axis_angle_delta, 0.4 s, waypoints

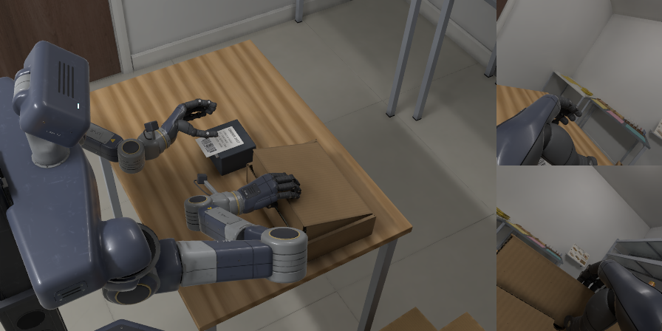R 531 -25 115, 71 -4 -71, 71 -4 71, 56, tips 15 13 125, 21 84 126, 4 84 125, -13 83 122, -27 81 109. L 466 235 182, 91 -35 -21, -39 -89 -23, 70, tips 15 -4 125, 21 -89 126, 4 -89 126, -13 -89 122, -28 -91 108. Base. Camera -40 -885 1380, 32 58 -75, 88 -48 0

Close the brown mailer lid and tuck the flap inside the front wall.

right position: 0.0 0.0 -0.2; rotation: 0.07 1.00 -0.03 7.1; gripper: 5.4; thumb: 0.0 0.1 0.0; index: 0.0 -0.1 0.0; middle: 0.0 -0.1 0.0; ring: 0.0 -0.2 0.0; little: 0.0 0.0 0.0
left position: 0.0 0.0 0.1; gripper: 7.0; thumb: 0.0 -0.1 0.0; index: 0.0 0.0 0.0; middle: 0.0 0.0 0.0; ring: 0.0 0.0 0.0; little: 0.0 0.0 0.0
base: 0.0 0.0 0.0
